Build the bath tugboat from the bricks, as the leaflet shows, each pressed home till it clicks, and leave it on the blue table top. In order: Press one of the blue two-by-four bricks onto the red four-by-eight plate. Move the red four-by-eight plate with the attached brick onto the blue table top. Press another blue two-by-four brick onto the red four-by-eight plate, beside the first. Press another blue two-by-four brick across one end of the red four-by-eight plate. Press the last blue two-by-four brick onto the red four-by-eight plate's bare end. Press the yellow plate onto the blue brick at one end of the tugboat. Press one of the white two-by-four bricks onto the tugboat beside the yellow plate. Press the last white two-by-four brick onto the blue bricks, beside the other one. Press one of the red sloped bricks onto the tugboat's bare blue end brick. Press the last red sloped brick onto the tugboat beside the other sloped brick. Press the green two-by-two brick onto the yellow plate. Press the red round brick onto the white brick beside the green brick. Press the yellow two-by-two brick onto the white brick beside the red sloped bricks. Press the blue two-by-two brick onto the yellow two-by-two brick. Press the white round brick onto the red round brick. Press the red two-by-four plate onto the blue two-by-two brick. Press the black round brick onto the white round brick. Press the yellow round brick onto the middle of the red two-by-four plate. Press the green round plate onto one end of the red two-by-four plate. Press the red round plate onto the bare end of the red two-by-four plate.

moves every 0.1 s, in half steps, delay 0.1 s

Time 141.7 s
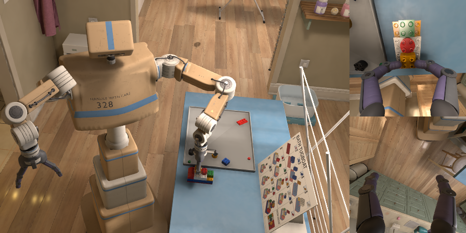C541 R380766465500600500593500537126t500426646i500574647e399691516 L540840542500600499487499401025t500522630i500480631e565744582

L500508500
L498506502
L498506504
L498508504
L498510502
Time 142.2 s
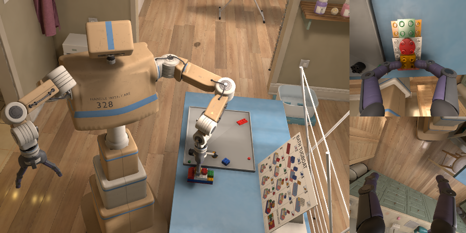C541 R380766465500600500593500537126t500426646i500574647e399691516 L540842542500600499487499401025t500522630i500480630e565745582

L498514502
L500514502
L500514504
L498514504
hold
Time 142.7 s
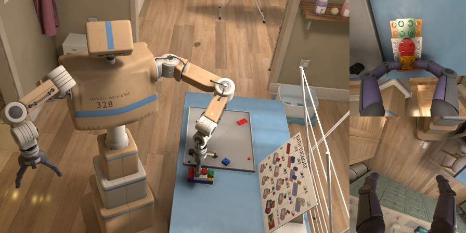C541 R380766465500600500593500537126t500426646i500574647e399691516 L540843542501600498487498401026t500522629i500479629e565746582

hold
L498502504t500496499i500508499
L498494504t500500501i500501500
L498492504t500502500i500498500
L498490504
L498484504t500502499
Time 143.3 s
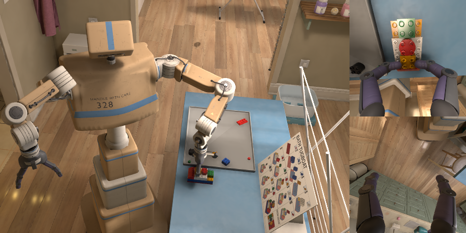C541 R380766465500600500593500537126t500426646i500574647e399691516 L540842542500600499487499401028t500523629i500478629e565746582

L502478504t500502500i500497501
L520476514500498500500
L539476526t500502501
L563482541500496502500i500498501
L580492551502492500500
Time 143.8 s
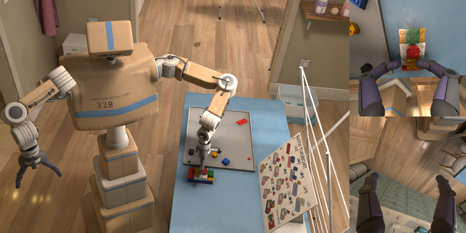C541 R380766465500600500593500537126t500426646i500574647e399691516 L548837547500600499489499401033t500526630i500476630e569742590

L589502556502492500500
L591508556502492500500
L591514556500492500500e512496551
L585520553500494500500
L567526541500494498500
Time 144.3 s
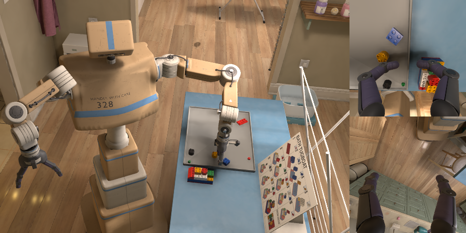C541 R380766465500600500593500537126t500426646i500574647e399691516 L572841561499600500496500400035t500526630i500475631e573742607

L550532534
L529526521500498498500
L511518509
L500508504
L498500500
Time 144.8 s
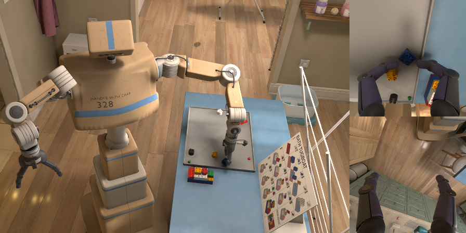C541 R380766465500600500593500537126t500426646i500574647e399691516 L580847566500600500498500400035t500526630i500475631e573744609

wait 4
L496496502
L494496501
hold
hold
hold
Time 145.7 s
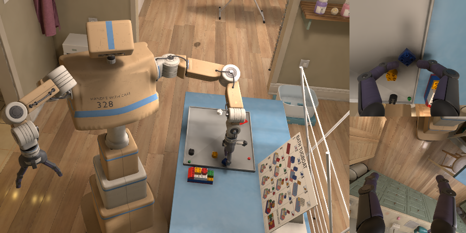C541 R380766465500600500593500537126t500426646i500574647e399691516 L580847566500600500498500400035t500526630i500475631e573744609

L498506504
L499512506500498500500
L498512504
L498508500t500494500i500505500
L496504500
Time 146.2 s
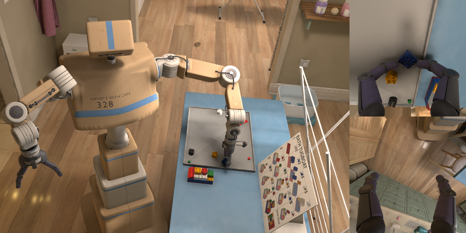C541 R380766465500600500593500537126t500426646i500574647e399691516 L580850566500600500499500400033t500525630i500475631e573746608

Li500505500
Lt500498500i500505500
Lt500501499i500503499
Lt500499498i500505497
L498496502
L498488502t500496499i500505498
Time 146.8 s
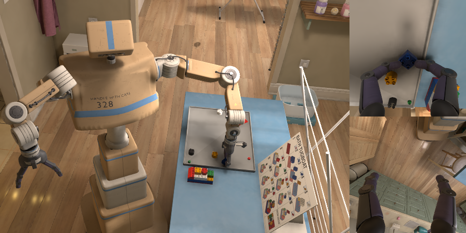C541 R380766465500600500593500537126t500426646i500574647e399691516 L580851566500600500499500400026t500522630i500480630e573746608

L496478500i500506499
L487464495500496500500t500495498i500507498
L477454489500490500500t500494498i500508497
L455448475500480500500t500493497i500509496
L435448463500470500500i500510496
